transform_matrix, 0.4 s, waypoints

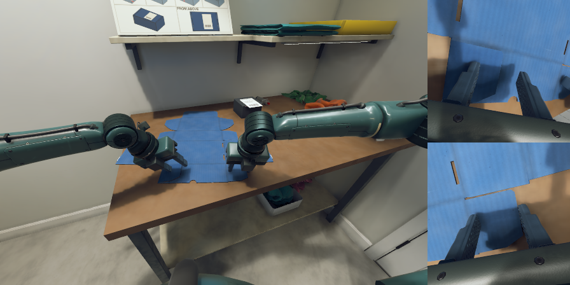R 463 -153 17, 35 2 -94, -13 -99 -7, 51. L 490 54 33, 29 -44 -85, -13 -90 42, 50. Base. Head -9 36. Camera 114 -14 390, 80 -12 -59, -15 -99 0
right matrix: 0.929 -0.130 0.345 0.463 -0.146 -0.989 0.019 -0.153 0.339 -0.068 -0.938 0.017; gripper: 0.051
left matrix: 0.949 -0.131 0.286 0.490 0.009 -0.897 -0.441 0.054 0.315 0.421 -0.851 0.033; gripper: 0.050
base: 0.000 0.000 0.000
head: -0.150 0.633

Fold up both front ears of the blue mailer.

right matrix: 0.927 -0.128 0.351 0.464 -0.163 -0.984 0.071 -0.146 0.337 -0.123 -0.934 0.036; gripper: 0.050
left matrix: 0.952 -0.128 0.280 0.490 0.009 -0.897 -0.441 0.054 0.308 0.422 -0.853 0.028; gripper: 0.051
